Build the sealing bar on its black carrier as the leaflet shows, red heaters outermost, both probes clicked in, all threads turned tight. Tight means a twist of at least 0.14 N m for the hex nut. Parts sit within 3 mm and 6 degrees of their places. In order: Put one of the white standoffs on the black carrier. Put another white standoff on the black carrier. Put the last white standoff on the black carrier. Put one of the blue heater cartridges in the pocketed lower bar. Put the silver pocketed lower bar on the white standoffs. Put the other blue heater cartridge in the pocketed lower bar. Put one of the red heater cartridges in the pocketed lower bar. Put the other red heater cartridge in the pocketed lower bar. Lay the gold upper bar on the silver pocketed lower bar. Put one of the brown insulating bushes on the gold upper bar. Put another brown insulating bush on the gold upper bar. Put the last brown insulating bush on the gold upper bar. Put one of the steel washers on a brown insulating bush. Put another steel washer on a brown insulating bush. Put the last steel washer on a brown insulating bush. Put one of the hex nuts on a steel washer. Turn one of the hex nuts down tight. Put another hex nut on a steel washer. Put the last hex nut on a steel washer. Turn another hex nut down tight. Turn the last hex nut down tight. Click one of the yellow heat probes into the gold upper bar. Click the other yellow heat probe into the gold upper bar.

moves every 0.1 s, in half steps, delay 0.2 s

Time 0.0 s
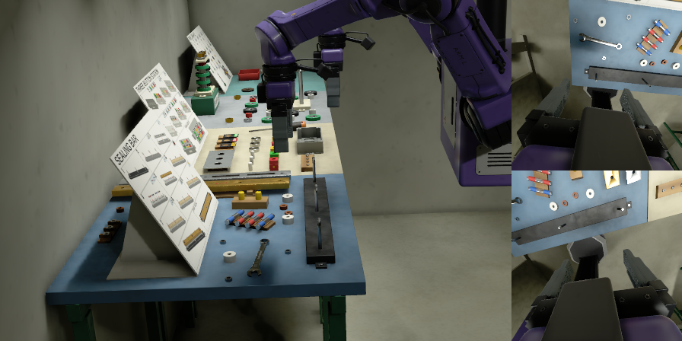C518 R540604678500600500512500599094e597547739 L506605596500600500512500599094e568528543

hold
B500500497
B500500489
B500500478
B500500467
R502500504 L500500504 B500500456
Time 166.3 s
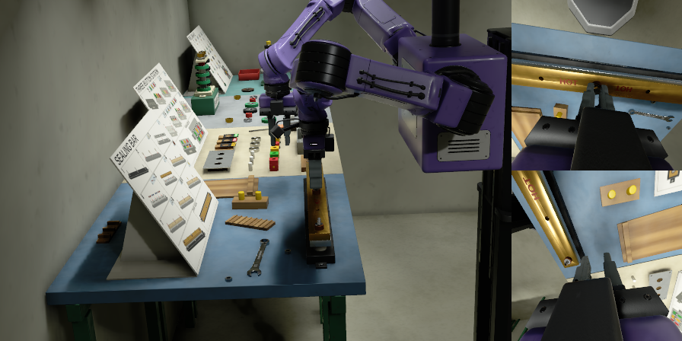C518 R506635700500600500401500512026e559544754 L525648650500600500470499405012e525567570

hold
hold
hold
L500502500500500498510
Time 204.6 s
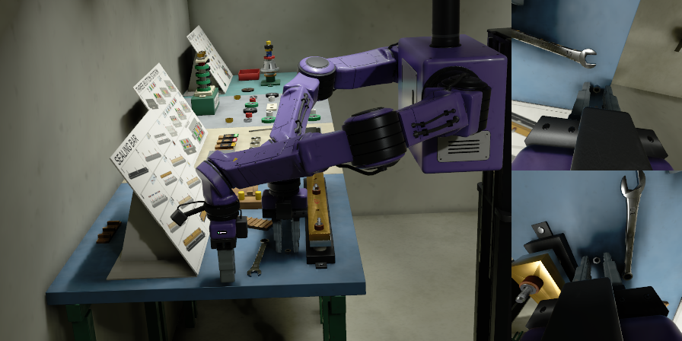C518 R506668603500600500400500508026e529590680 L474668574500600500500500400026e542587533

hold
hold
R500500500500500500482 L500498500500500500482
hold
hold
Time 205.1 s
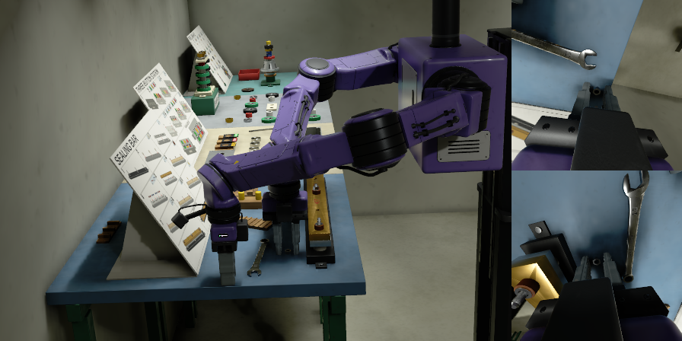C518 R505669603500600500400500508026e529590680 L474669574499600500500500400026e543587533

hold
R502500500500500500496
L500500500500500500496
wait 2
R500486502 L502486500
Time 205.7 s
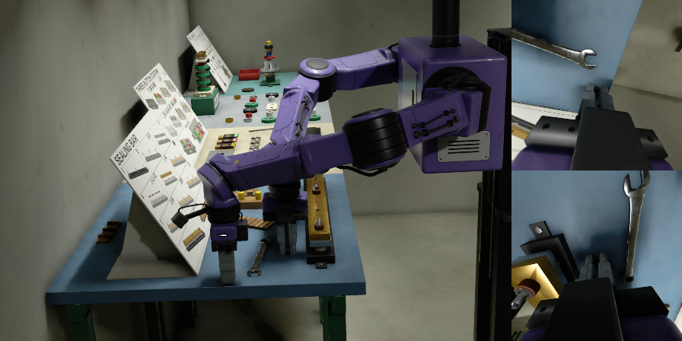C518 R506669603500600500400500508012e529590680 L474669574499600500500500400012e543587533

R500468502 L502470500
R500442504 L502444502
R502426506500498500500e494464514 L506428504
R500432514500494500500 L512430506500496498500
R501452524500490500500 L520448509500490498500
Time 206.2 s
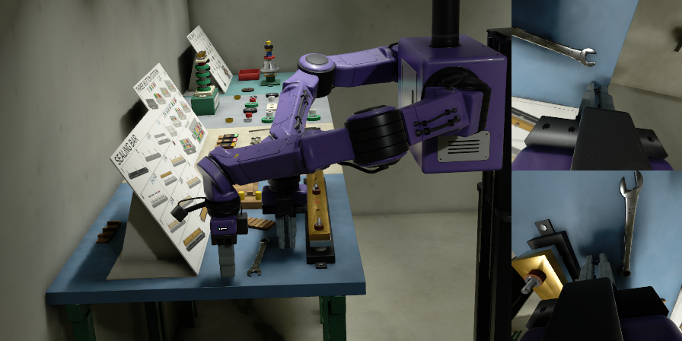C518 R506661604500600500400500508012e529584682 L475662574499600500500500400012e544583531

R503470540500478500500 L530464515498480498500e514488490
R503478556502468500500 L545472521498470500500
R504484572502460500500 L557476525500462500500
R504486582502458498500e486496582 L565476530500458500500
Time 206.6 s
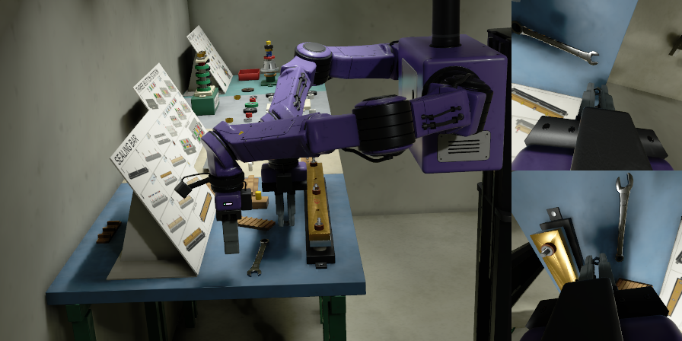C518 R506652609499600499400499498012e526580691 L479652576500600500509500400012e548580529

R506488586500458498500e490500590 L571480530500456498500
R506488586500456498500e494504586 L571480532500456498500
R506488588502456500500e500502586 L571482530500458498500
R508488590502456500500e506502592 L571480530500458498500
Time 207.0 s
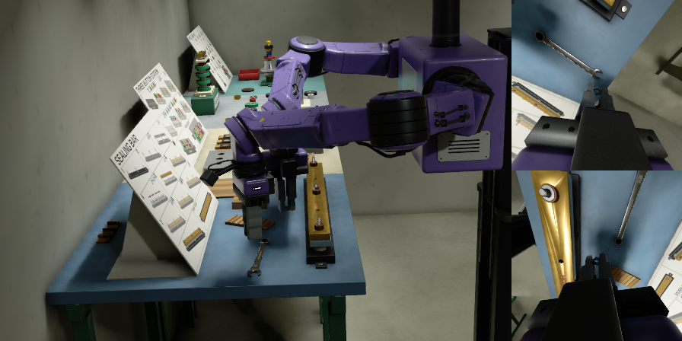C518 R507650624500600499404499471012e524579708 L491647582499600499536500407012e553577525

R512488596502456500500e512502594 L571480532502456498500
R517488602502456498500e521502602 L571480532502456498500
R521486604502456498500e529502603 L571480532500458498500
R523488601502460498500e535502599 L569480530500458498500
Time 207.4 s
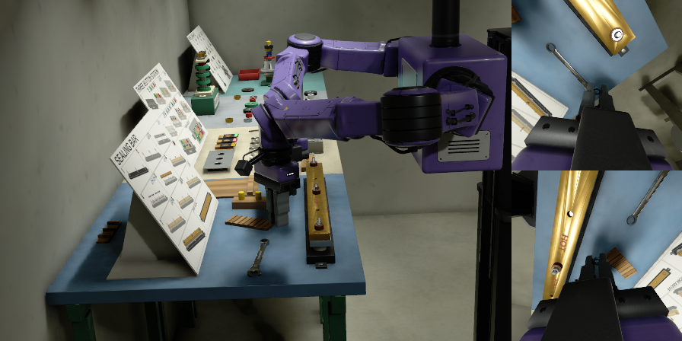C518 R508647639499600500415499447012e525579721 L503644587499600500558500419012e556576524

R522490585502464500500e534504583 L565480528500460498500
R520492568502468500500e530504561 L559482527500462498500
R517492558502468498500e529506555 L544488519500472498500
R517492558502464498500e531510553 L530494511500476498500
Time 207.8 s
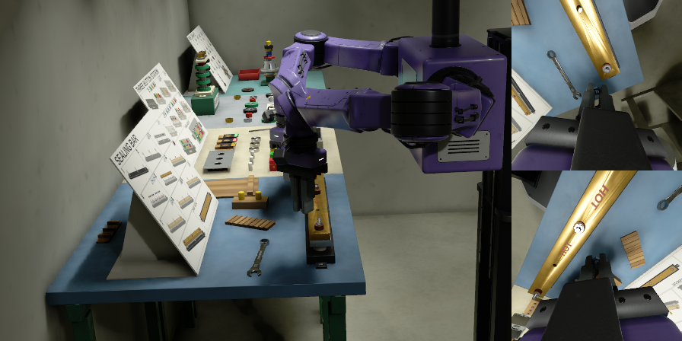C518 R512645660499600499434499425012e533580742 L518639594499600500580500440012e560573522

R518492562500458498500e537510557 L514498506500448498500
R522492563500456500500e541514557 L506498504500414500500
R522492565500456500500 L502498502500392500500
R524490567502458500500 L500498502500386500500e500486504
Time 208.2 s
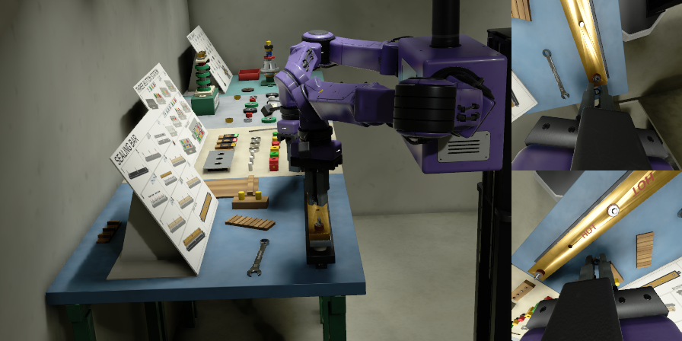C518 R515643669500600500451500413012e537581751 L523638596500600500591500458012e561572522

R526490569502458500500 L500500500500384500500
R526490569502456500500 L500500500500384500500
R528490571502456498500 L500500500500386500500
R528490573502458498500 L500500500500386500500e502484504
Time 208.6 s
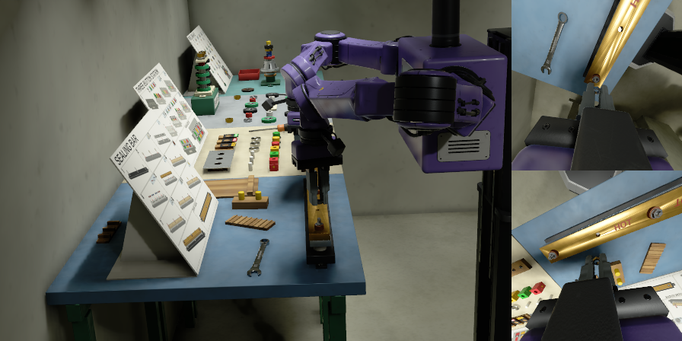C518 R520641684499600500482499402012e551584765 L523638596500600500592500539012e561568523

R528490571500460498500 L500500500500384500500
R526492563500464498500 L500500500500384500500
R519492548500472500500 L500500500500384500500e502478508
R513494532502482500500 L500500500500392500500
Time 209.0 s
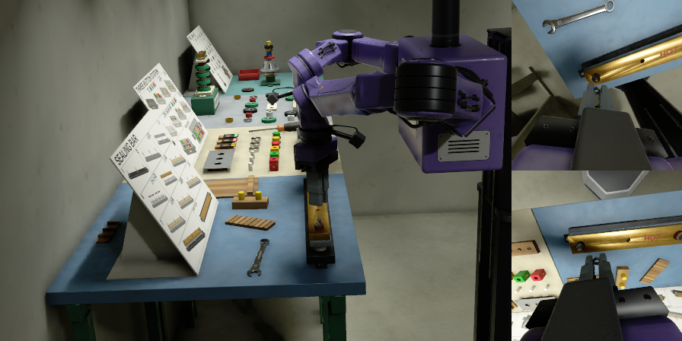C518 R525639696500600499507500400012e561585772 L523638596500600500548500588012e561565524

R506498516502490500500 L500500500500428500500
R502500506 L500500498500468500500
L500500498500492500500
hold
